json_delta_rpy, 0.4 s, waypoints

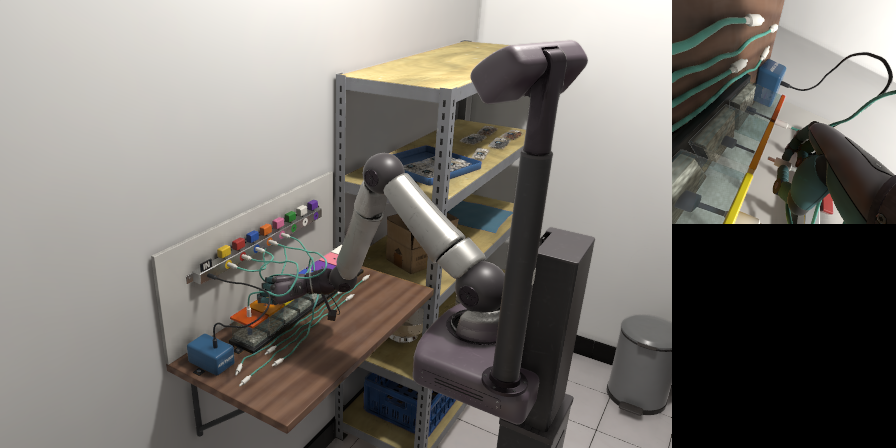R 669 52 982, 97 -2 -26, 4 100 8, 0, tips 18 35 106, 19 56 108, 7 45 63, -10 43 56, -22 42 51. Base. Camera -328 1153 1854, 51 -76 -41, -83 -56 0

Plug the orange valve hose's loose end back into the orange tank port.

{"arm": {"position": {"x": -0.8, "y": 0.7, "z": -10.9}, "rotation": {"roll": -1.4, "pitch": 0.3, "yaw": 0.3}, "thumb": {"thumb_x": 2.0, "thumb_y": 16.9, "thumb_z": -10.0}, "index": {"index_x": 4.0, "index_y": -15.8, "index_z": -10.4}, "middle": {"middle_x": 0.0, "middle_y": -0.7, "middle_z": -0.3}, "ring": {"ring_x": -0.1, "ring_y": -0.2, "ring_z": 0.0}, "little": {"little_x": 0.3, "little_y": 0.1, "little_z": 0.1}}, "base": {"forward": 0.0, "left": -0.1, "turn_left": 0.0}}
